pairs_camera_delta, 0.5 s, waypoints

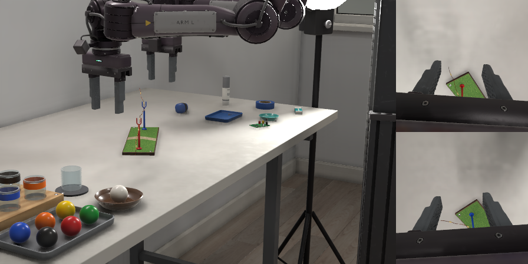R -105 -160 1912, -1 97 25, 85 14 -50, 61. L -207 -60 1509, -1 97 25, -82 -16 55, 61. Base. Camera 1259, 1 -97 -25

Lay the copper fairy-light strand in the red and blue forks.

R: position x=+1 y=-10 z=-1 rotation rx=+0.1 ry=+0.0 rz=-0.3 | L: position x=-2 y=-10 z=-4 rotation rx=-0.2 ry=+0.1 rz=-0.1 | base forward=+0 left=+0 turn_left=+0.0
